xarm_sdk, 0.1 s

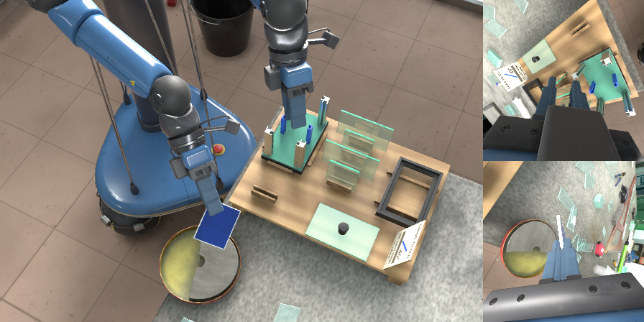R 615 23 172, 74 10 -67, 66 8 74, 3. L 518 220 245, 38 0 -93, -93 -1 -38, 24. Base. Camera 1075 -43 1091, -50 14 -85, 31 95 -3
right.set_servo_cartesian([615.0, 22.8, 172.0, 132.0, -0.4, 97.3])
right.set_gripper_position(27)
left.set_servo_cartesian([517.6, 219.8, 245.5, -157.9, -0.1, -89.7])
left.set_gripper_position(216)
base.move(0.0, 0.0, 0.0)

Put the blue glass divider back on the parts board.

right.set_servo_cartesian([606.3, 36.8, 169.4, 135.3, -8.1, 93.3])
right.set_gripper_position(0)
left.set_servo_cartesian([517.3, 220.2, 245.7, -157.9, 0.0, -89.7])
